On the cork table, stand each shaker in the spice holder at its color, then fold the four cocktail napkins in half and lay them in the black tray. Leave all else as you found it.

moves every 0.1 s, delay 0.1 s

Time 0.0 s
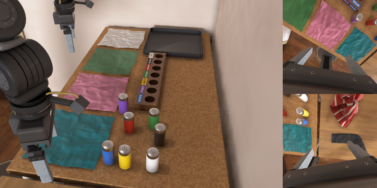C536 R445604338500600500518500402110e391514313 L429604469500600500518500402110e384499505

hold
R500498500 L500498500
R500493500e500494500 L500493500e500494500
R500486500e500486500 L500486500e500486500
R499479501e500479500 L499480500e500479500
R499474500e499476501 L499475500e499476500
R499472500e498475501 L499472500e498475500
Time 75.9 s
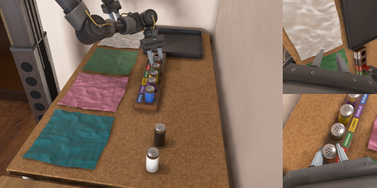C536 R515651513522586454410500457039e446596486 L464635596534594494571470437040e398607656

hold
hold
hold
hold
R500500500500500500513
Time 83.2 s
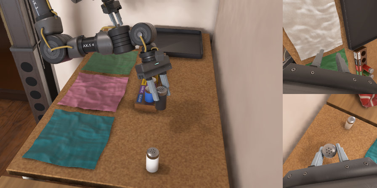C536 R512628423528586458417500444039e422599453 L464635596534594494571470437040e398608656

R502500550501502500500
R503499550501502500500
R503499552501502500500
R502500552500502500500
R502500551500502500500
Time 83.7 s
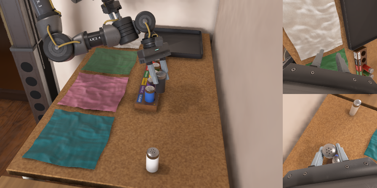C536 R513628447527586457415500447039e425598453 L464636596534594494571470437040e398608656

R502500550500502500500
R503499551501502500500
R502499551501502500500
R502500551
R502500551500502500500
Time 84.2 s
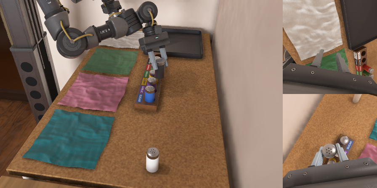C536 R514628472525586457413501450039e435596458 L464636596534594494571470437040e398607656

R502500551500502500500
R502499551500502500500
R502500551500502501500
R502499551500502501500
R502499551500502500500
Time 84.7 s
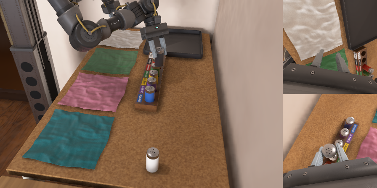C536 R516628496523586455412500453039e445594470 L464636596534594494571470437040e398607656

R502499552
R502500551501502500500
R502501550501502500500
R502505549501502500500
R501513545500502500500
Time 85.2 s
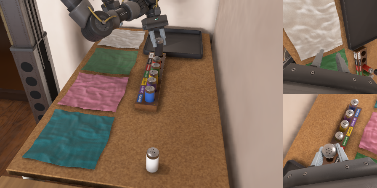C536 R517629520522586455410500456039e453591488 L464635596534594494571470437040e398607656

R501527530
R500538514
R499538503
R499528500
R500514499
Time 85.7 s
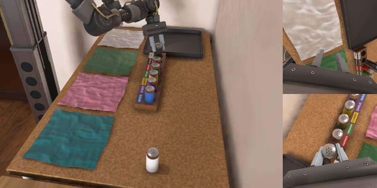C536 R517643528521586454409500458039e452592497 L464635596534594494571470437040e398608656

hold
hold
hold
hold
R500500500
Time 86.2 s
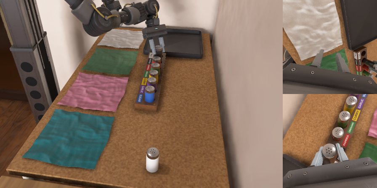C536 R517644528521586454410500457039e452593497 L464636596534594494571470437040e398608656

R500501500
R500503500
R500505500
R500506500
R500506500
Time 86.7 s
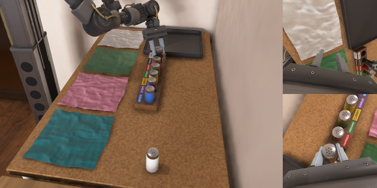C536 R517646528521586454410500457039e451593498 L464636596534594494571470437040e398608656

R500505500
R500506500
R500506500
R500506500
R500506500
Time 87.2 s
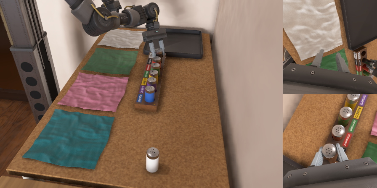C536 R517649528521586454410500457039e451593499 L464636596534594494571470437040e398608656

R500506500
R500506500
R500506500
R499505499
R500500500
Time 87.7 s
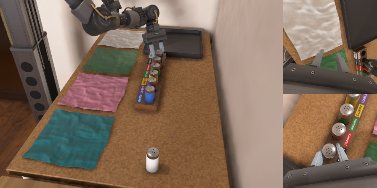C536 R517651528522586454410500457039e451593500 L464635596534594494571470437040e398607656

hold
hold
hold
hold
hold
